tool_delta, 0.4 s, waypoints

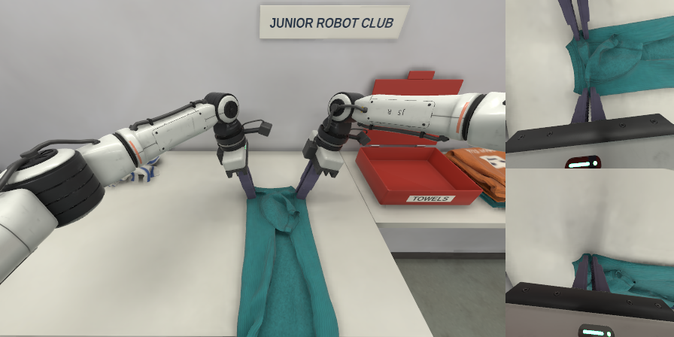R 137 451 429, -24 97 -3, 0 -3 -100, 9. L -5 451 430, 24 97 -3, 0 -3 -100, 6. Base. Head 0 40. Camera 1249, 0 64 77, 100 0 0

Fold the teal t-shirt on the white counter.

R499504492501501500491 L501504490501500500494 B500500500 E500500
